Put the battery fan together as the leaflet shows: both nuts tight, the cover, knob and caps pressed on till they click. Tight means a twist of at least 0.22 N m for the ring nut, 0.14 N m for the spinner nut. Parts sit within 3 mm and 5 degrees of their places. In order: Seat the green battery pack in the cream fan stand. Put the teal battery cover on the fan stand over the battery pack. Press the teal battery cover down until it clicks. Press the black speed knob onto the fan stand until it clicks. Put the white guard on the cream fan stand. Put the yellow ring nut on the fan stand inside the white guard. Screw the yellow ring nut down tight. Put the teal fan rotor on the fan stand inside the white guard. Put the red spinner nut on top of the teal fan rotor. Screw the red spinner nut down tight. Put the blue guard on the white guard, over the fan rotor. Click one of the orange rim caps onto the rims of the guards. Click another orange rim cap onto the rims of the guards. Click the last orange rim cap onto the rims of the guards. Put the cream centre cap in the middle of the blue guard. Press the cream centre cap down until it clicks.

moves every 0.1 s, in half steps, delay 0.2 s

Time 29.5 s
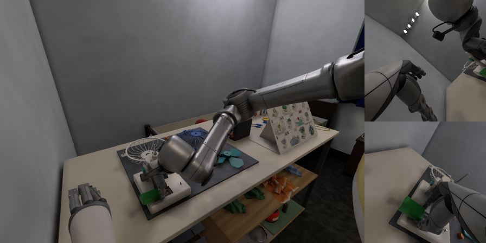C523 R477613357500600499449501586021t514521634i516568635m507549567r489546560e553549397 L445589313440559555524578442103t509510633i525388635m507387635r489387631e533601206

R502496499i499501500
hold
Rt500500499i500501500
R504494501t500498500i500502500
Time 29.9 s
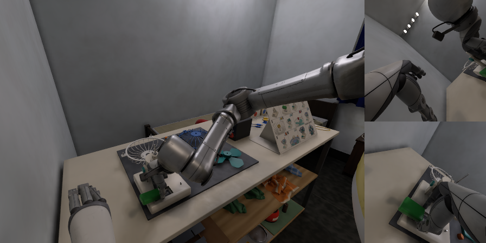C523 R476613357501600499449501586024t513519634i516570636m507549567r489546560e553548397 L445589313440559555524578442103t509510633i525388635m507387635r489387631e533601206

R509480501t499495500i500509500m500499503r500499503
R519464500t500499500i500507499m500499505r500498505
R542468500t500499500i500508500m500500506r500499506
R565484503t499497500i500508500m500500507r500499506
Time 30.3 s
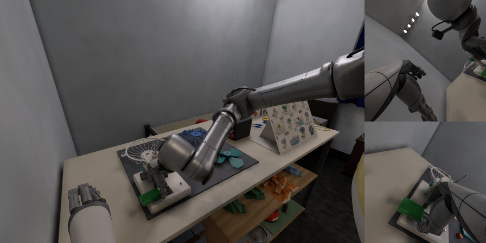C523 R477611357501600499449501586028t513516634i516573636m507548568r489546561e553547397 L445589313440559555524578442103t509510633i525388635m507387635r489387631e533601206

R579498514t499495500i500508500m500500506r500499505e549502536
R583502530t499497500m500499505r500499504e560496545
R578504553500498500500t500499500e572490549
R569504575t500502500e585480555
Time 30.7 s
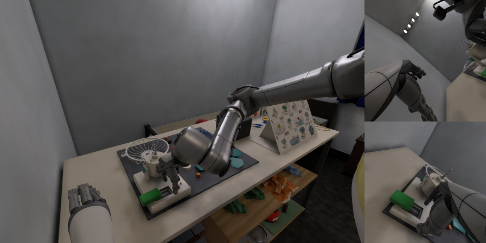C523 R489607358500600499449501586037t512513634i516584635m507548577r489544569e560547403 L445589312441559555524578442103t509510633i525388635m507387635r489387631e533601206

R562504591t500503500m500500501r500500501e591472555
R559504596502500499500e594470550
R559504596e596468543
R558504592e596466536
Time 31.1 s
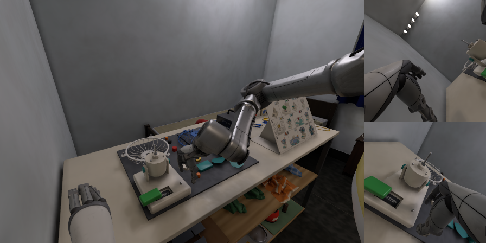C523 R505608376500600499448501585036t513514634i516586635m507547580r489543571e583542417 L445589313441559555524578442103t509510633i525388635m507387635r489387631e533601206

R554502587e589462530
R546504575e575470520
R531510551e550486510
R518516526e524500502
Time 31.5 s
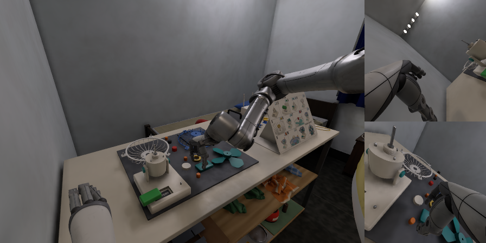C523 R515609393500600499448500585036t513515634i516586635m507547580r489543571e598536423 L445589313440559555524578442103t509510633i525388635m507387635r489387631e533601206

R507512508e509502501
hold
hold
hold
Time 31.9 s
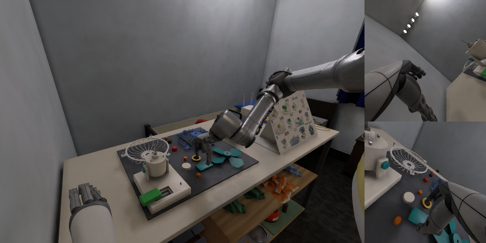C523 R520612401500600499448500585036t513515634i516586635m507547580r489543571e605534424 L445589313440559555524578442103t509510633i525388635m507387635r489387631e533601206

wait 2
R499498496
hold
R499498498
hold
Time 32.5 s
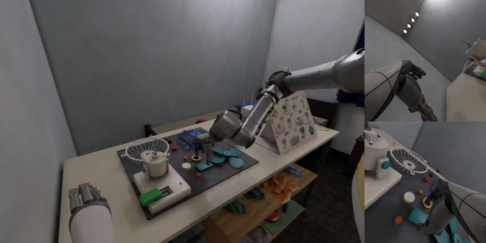C523 R519612400500600500448500585036t513515634i516586635m507547580r489543571e605534424 L445589313440559555524578442103t509510633i525388635m507387635r489387631e533601206

hold
R502516499501498502500
R503532501
R504538501
R502532499
